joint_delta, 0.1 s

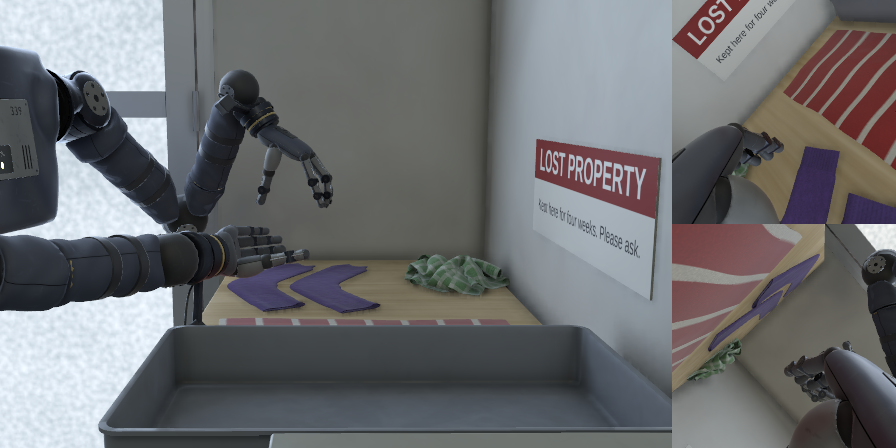R joints 60 24 -91 103 -43 -6 3, 494 161 130, 78 63 5, -61 77 -21, 96, tips 15 -12 123, 21 106 124, 4 106 125, -13 107 122, -28 104 102. L joints 17 43 18 133 51 -112 19, 423 360 190, 0 0 -100, -100 0 0, 96, tips 15 12 123, 21 -106 124, 4 -106 125, -13 -107 122, -28 -104 102. Torso joints 654. Base. Camera 899 -902 355, -29 94 -15, 96 30 0

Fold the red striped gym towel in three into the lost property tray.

R502493487487608380635500t500500500i500500500m500500500r500500500l500500500 L497499501500499502499500 T501 B500500500
